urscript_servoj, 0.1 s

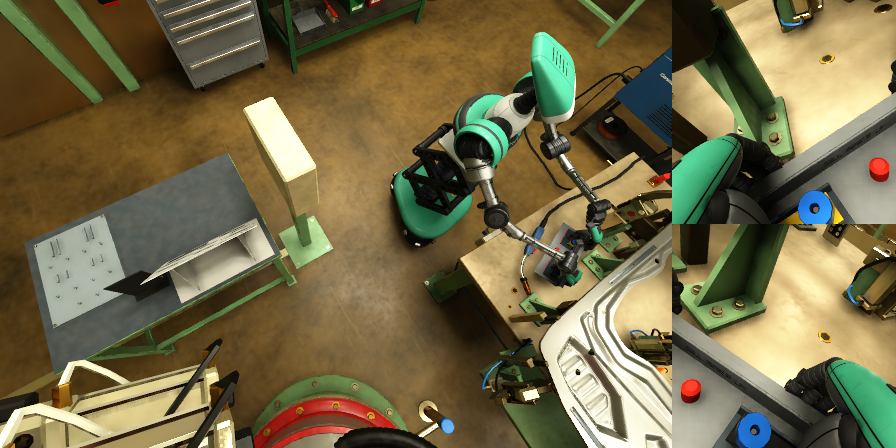R joints 62 13 -36 48 47 -56 1, 701 -116 55, -11 20 -97, 96 27 -5, 54, tips 15 12 124, 21 88 127, 4 73 125, -13 78 121, -27 83 109. L joints 53 8 -34 64 21 -63 35, 675 61 56, -5 -22 -97, -100 -5 7, 52, tips 15 -10 124, 21 -81 125, 4 -72 125, -13 -72 121, -28 -89 109. Torso joints 198. Base. Camera 195 -1096 1415, -25 24 -94, 67 74 2
servoj([1.0822, 0.2235, -0.6200, 0.8332, 0.8118, -0.9807, 0.0193]) # right
rq_move(112) # right
set_thumb([0.015, 0.012, 0.124]) # right
set_index([0.021, 0.088, 0.127]) # right
set_middle([0.004, 0.073, 0.125]) # right
set_ring([-0.013, 0.078, 0.121]) # right
set_little([-0.027, 0.083, 0.109]) # right
servoj([0.9253, 0.1405, -0.5959, 1.1139, 0.3589, -1.0981, 0.6092]) # left
rq_move(117) # left
set_thumb([0.015, -0.010, 0.124]) # left
set_index([0.021, -0.081, 0.125]) # left
set_middle([0.004, -0.072, 0.125]) # left
set_ring([-0.013, -0.072, 0.121]) # left
set_little([-0.028, -0.089, 0.109]) # left
set_torso([0.198])
set_base([0.000, 0.000, 0.0000])

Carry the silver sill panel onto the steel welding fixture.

servoj([1.0810, 0.2039, -0.6190, 0.7744, 0.8141, -0.9397, -0.0097]) # right
rq_move(152) # right
set_thumb([0.015, 0.044, 0.117]) # right
set_index([0.021, 0.079, 0.128]) # right
set_middle([0.004, 0.054, 0.120]) # right
set_ring([-0.012, 0.074, 0.121]) # right
set_little([-0.027, 0.081, 0.109]) # right
servoj([0.9208, 0.1274, -0.5995, 1.0637, 0.3523, -1.0501, 0.6018]) # left
rq_move(157) # left
set_thumb([0.017, -0.045, 0.117]) # left
set_index([0.020, -0.062, 0.123]) # left
set_middle([0.004, -0.062, 0.123]) # left
set_ring([-0.012, -0.068, 0.121]) # left
set_little([-0.027, -0.089, 0.110]) # left
set_base([0.000, 0.000, -0.0001])
